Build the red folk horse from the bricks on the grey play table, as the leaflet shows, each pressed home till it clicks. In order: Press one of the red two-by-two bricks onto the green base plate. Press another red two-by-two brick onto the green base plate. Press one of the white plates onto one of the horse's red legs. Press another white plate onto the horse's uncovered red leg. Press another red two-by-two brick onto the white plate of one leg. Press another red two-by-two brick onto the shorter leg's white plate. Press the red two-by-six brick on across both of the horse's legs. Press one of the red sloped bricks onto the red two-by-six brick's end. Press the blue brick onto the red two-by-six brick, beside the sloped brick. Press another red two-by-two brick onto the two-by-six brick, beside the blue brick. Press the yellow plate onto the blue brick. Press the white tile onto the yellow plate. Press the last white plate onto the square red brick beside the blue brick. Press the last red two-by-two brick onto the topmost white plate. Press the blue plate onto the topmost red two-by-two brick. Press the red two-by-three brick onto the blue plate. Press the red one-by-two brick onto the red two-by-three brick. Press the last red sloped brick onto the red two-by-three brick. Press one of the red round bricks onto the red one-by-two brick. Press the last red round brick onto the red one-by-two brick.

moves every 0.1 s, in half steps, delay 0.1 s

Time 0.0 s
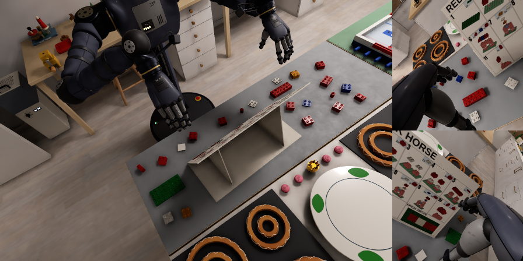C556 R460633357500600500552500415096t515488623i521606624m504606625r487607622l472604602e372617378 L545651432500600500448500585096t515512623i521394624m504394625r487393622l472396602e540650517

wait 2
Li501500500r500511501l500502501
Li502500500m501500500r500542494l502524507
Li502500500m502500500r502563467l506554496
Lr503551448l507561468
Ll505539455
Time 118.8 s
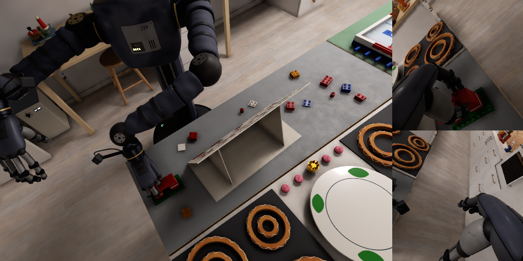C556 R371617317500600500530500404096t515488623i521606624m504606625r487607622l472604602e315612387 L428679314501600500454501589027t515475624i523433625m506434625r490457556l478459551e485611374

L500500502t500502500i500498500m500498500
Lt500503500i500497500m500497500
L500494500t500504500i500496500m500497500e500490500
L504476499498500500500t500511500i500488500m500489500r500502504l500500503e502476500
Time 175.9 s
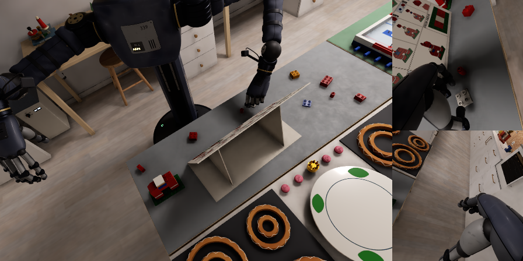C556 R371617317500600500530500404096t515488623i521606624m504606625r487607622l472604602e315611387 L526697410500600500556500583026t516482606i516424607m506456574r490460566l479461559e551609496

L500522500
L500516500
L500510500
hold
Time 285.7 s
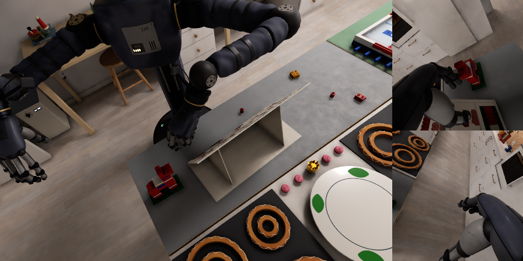C556 R371617317500600500530500404096t515488623i521606624m504606625r487607622l472604602e315612387 L469648347498600500568501573052t515487625i524419626m507420625r490460566l478461559e548605412

L582496567502484500500
L582498567502484498500
L584502567502484498500
L584500565500484500500
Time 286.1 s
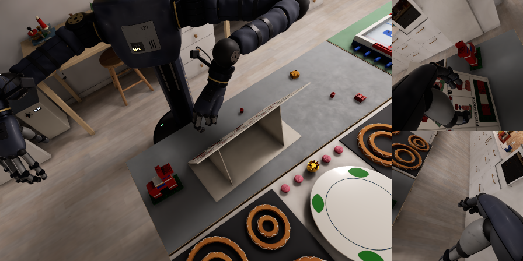C556 R371617317500600500530500404096t515488623i521606624m504606625r487607622l472604602e315611387 L485647360499600500559501580052t515487625i524419626m507420625r490460566l478461559e558606435

L584502565500484500500
L584502565502482500500
L584504565502482500500
L584506565502484498500
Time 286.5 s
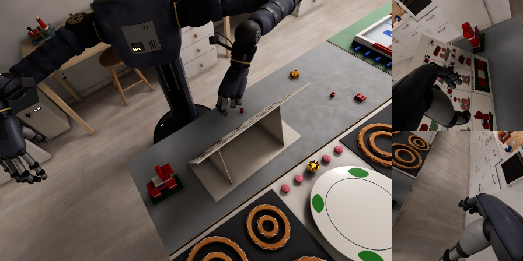C556 R371617317500600500530500404096t515488623i521606624m504606625r487607622l472604602e315611387 L504648375498600499548501588052t515487625i524419626m507420625r490460566l478461559e561609462

L583506563502484498500
L585506563502484500500e475518612
L586506565500484500500e466522602
L586506565500484500500e461522594
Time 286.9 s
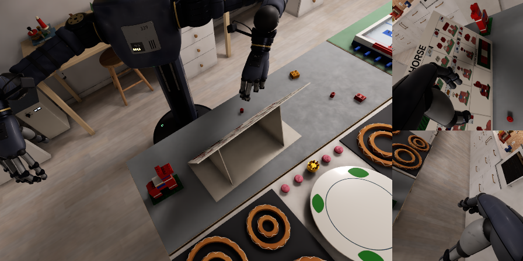C556 R371617317500600500530500404096t515488623i521606624m504606625r487607622l472604602e315611387 L522649389499600499537501593052t515487625i524419626m507420625r490460566l478461559e555613486

L585508561502482500500
L587512559502482498500
L589516556502484498500
L590520552500484500500e464514549
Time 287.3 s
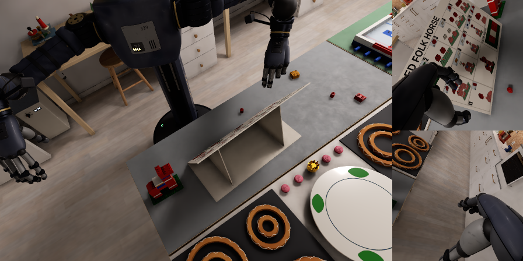C556 R371617317500600500530500404096t515488623i521606624m504606625r487607622l472604602e315611387 L544652404499600500523500597052t515487625i524419626m507420625r490460566l478461559e546615503

L593524546500484500500e472516534
L594530539502484498500e481512523
L593538531502482498500
L594542525500482500500
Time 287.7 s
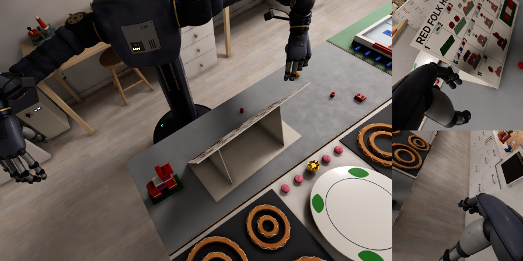C556 R371617317500600500530500404096t515488623i521606624m504606625r487607622l472604602e315611387 L565660412499600500510500599052t515487625i524419626m507420625r490460566l478461559e542618509

L593546517500484500500
L590552510500484498500
L589556504500482498500e517514475
L587556502502484498500e520518469
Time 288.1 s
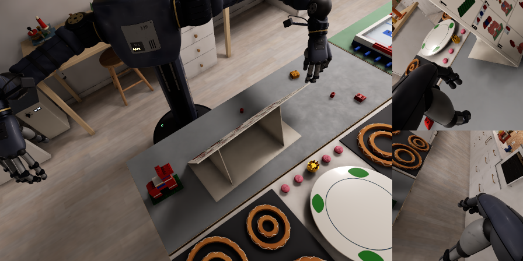C556 R371617317500600500530500404096t515488623i521606624m504606625r487607622l472604602e315611387 L582670414499600500499500600052t515487625i524419626m507420625r490460566l478461559e544620505

L581552501502486498500
L569546501500486498500
L549538501500490498500
L528528500500494498500
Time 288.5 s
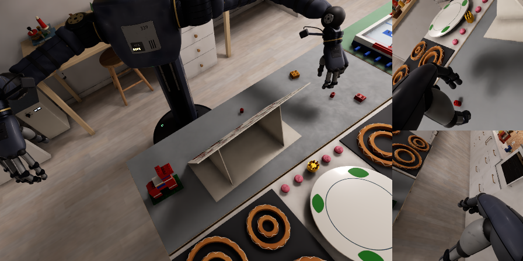C556 R372617317500600500530500404096t515488623i521606624m504606625r487607622l472604602e315611387 L597680414500600500490500599052t515487625i524419626m507420625r490460566l478461559e548622499

L512514498
hold
L500498500
hold
hold
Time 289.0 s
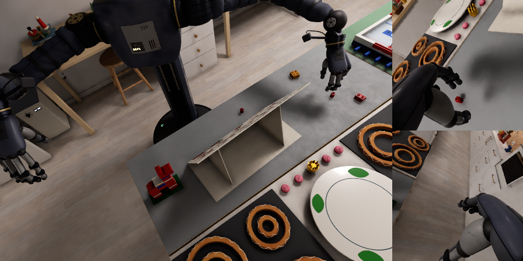C556 R371617317500600500530500404096t515488623i521606624m504606625r487607622l472604602e315611387 L599682414500600500488500599052t515487625i524419626m507420625r490460566l478461559e548623498

Le504482499
Le506466499
Le509456495
Le509454493
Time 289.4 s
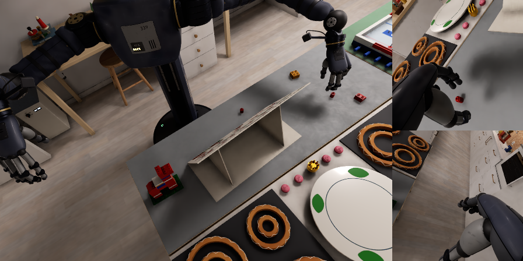C556 R371617317500600500530500404096t515488623i521606624m504606625r487607622l472604602e315611387 L599682414500600500488500599052t515487625i524419626m507420625r490460566l478461559e550617498

Le507458493
Le509460491
Le504460487
hold
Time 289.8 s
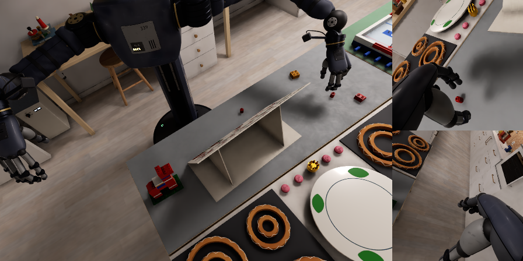C556 R371617317500600500530500404096t515488623i521606624m504606625r487607622l472604602e315611387 L599682414500600500488500599052t515487625i524419626m507420625r490460566l478461559e551607495

Le501486496
hold
hold
hold
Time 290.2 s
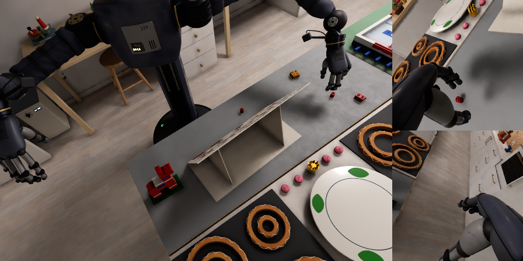C556 R371617317500600500530500404096t515488623i521606624m504606625r487607622l472604602e315611387 L599682414500600500488500599052t515487625i524419626m507420625r490460566l478461559e551606495

L517502494500496500500
L539504487500490500500
L560508480500480500500
L573510474500470500500
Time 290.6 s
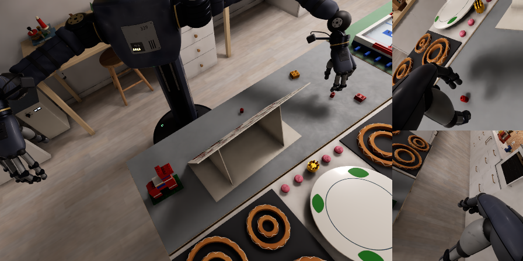C556 R371617317500600500530500404096t515488623i521606624m504606625r487607622l472604602e315611387 L609683411500600500478500597052t515487625i524419626m507420625r490460566l478461559e554607490

L579510471500464500500
L579510473500464500500
L575510473500464498500
L569510476500468498500
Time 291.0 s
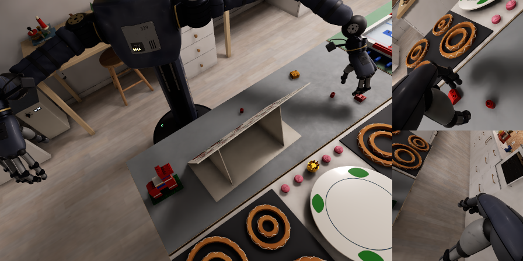C556 R371617317500600500530500404096t515488623i521606624m504606625r487607622l472604602e315611387 L624685405500600500455500589052t515487625i524419626m507420625r490460566l478461559e559608476

L552512483502476500500
L535510489500486498500
L518506496500494498500
hold
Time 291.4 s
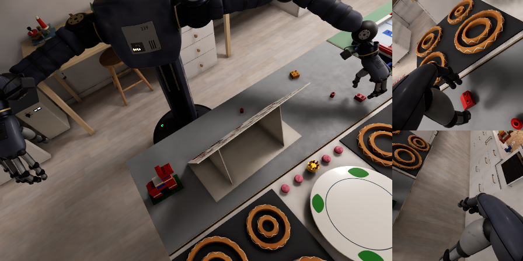C556 R371617317500600500530500404096t515488623i521606624m504606625r487607622l472604602e315611387 L632687402500600500445500583052t515487625i524419626m507420625r490460566l478461559e560610466

hold
hold
L500516500t500496500i499505500m500504500
L500532500t500495500i499506500m500505500
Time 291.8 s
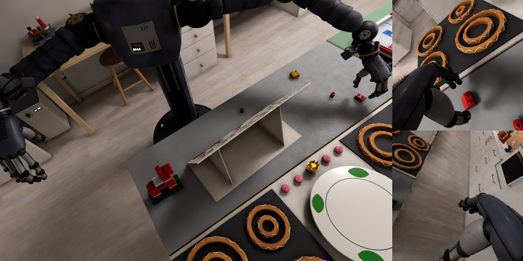C556 R371617317500600500530500404096t515488623i521606624m504606625r487607622l472604602e315611387 L632689403500600500445500583051t515486625i524420626m507421625r490460566l478461559e560610466

L500538498t500495500m500505500
L500534500t500495500i500506500m500505500
L500522500t500495500i500507500m500505500
L500510502t500495500i500507500m500505500
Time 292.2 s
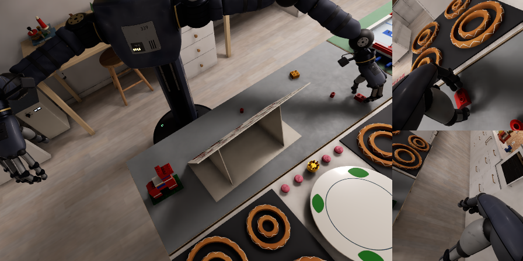C556 R371617317500600500530500404096t515488623i521606624m504606625r487607622l472604602e315611387 L632696402500600500445500583037t515480625i523429626m507428625r490460566l478461559e561612461

L500504502t500495500i500507500m500505500
Lt500494500i500507500m500505500
Lt500497500i500502500m500505500
Lt500497499i500504499m500501500
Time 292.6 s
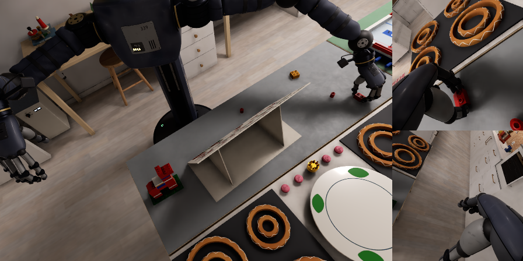C556 R371617317500600500530500404096t515488623i521606624m504606625r487607622l472604602e315611387 L632696403500600500445500583029t515477625i524434626m507433626r490460566l478461559e561612461

Lt501489497i499507498m500504498r500500499l501500499
Lt502481495i499510497m499507497r500500497l501500497
Lt502476493i498512496m499509496
Lt502478494r500500497l501500497
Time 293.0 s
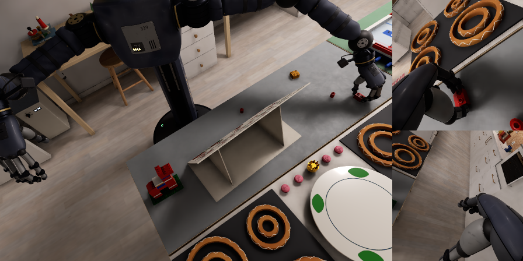C556 R371617317500600500530500404096t515488623i521606624m504606625r487607622l472604602e315611387 L632696403500600500445500583026t514476624i524435626m506433625r490460563l479461557e561612461

Lm500509497r500500497l501499497
Lt503478494
Lr500500497l500500498
L500498500r500499497l500500498
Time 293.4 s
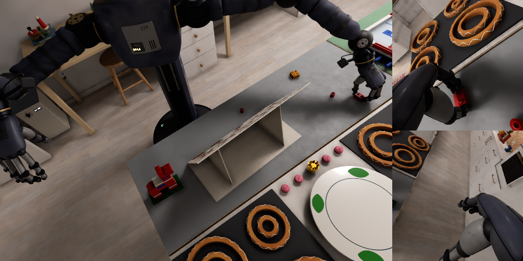C556 R371617317500600500530500404096t515488623i521606624m504606625r487607622l472604602e315611387 L632696403500600500445500583026t514476624i523435626m507433625r490460560l479460554e561612461

L498494498
L495480493
L488462484r500499498l500499499
L472450461500502500500
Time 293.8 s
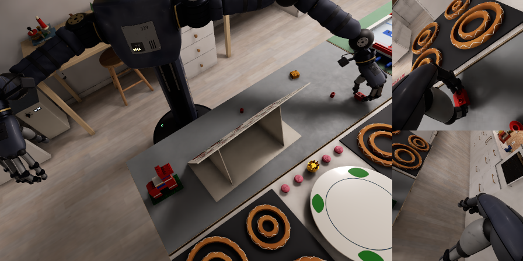C556 R372617317500600500530500404096t515488623i521606624m504606625r487607622l472604602e315611387 L631692401500600500445500583026t514476624i523435626m507433625r490459558l479460552e561611464

L457444439
L449444424500502500500r500499499l500499499
L449448420500502500500
L447450421500502500500
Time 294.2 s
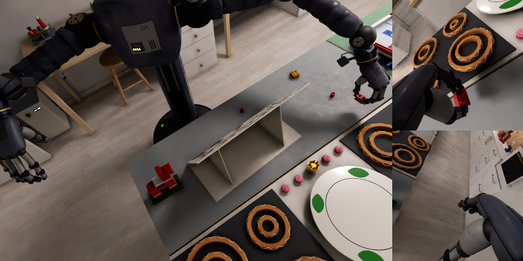C556 R371617317500600500530500404096t515488623i521606624m504606625r487607622l472604602e315611387 L621680386500600500446500584026t514476624i523435626m507433625r490458556l478459551e560609465

L445452421500502500500r499499499
L444452419500502500500
L444452419
L444454419500502500500
